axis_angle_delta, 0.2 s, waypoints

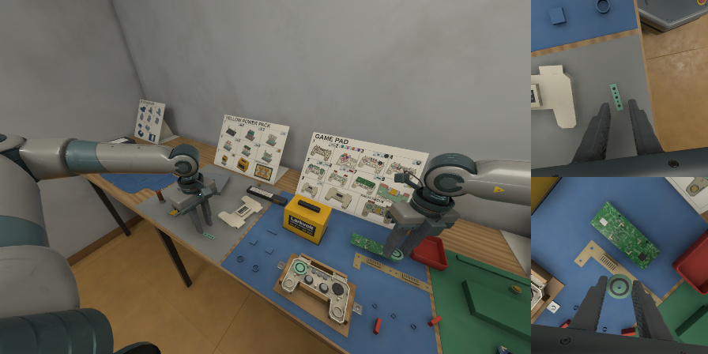R 549 -196 93, 1 -1 -100, 41 -91 1, 38. L 440 387 60, 0 0 -100, -98 22 0, 28. Base. Camera 137 34 545, 77 31 -56, 38 -93 0

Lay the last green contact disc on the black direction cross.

right position: -5.0 5.1 -0.1; rotation: 0.02 0.06 1.00 11.0; gripper: 3.6
left position: 0.0 0.0 0.0
base: 0.0 0.0 0.0
